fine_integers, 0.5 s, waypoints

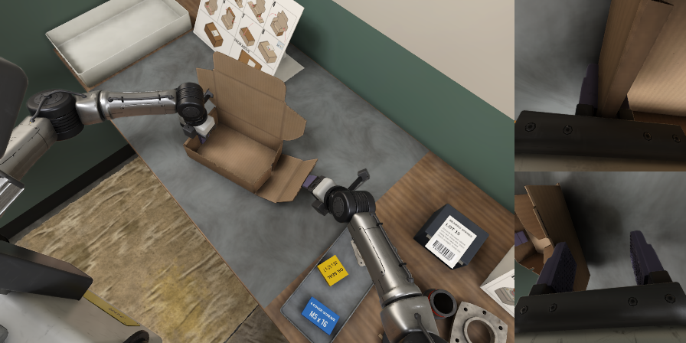R 560 -265 64, 33 54 -78, -10 -80 -60, 64. L 579 130 27, 0 0 -100, -5 -100 0, 9. Base. Camera 193 -299 878, 38 23 -90, 48 -88 -2
55998,-26531,6373,-24835,2663,-3842,6435,57881,13035,2662,-31370,838,9,902,0,0,0

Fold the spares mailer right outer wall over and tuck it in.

56455,-20569,10456,-24655,1699,-2020,6472,57686,12919,2063,-31307,809,-6,0,26,-2,-5
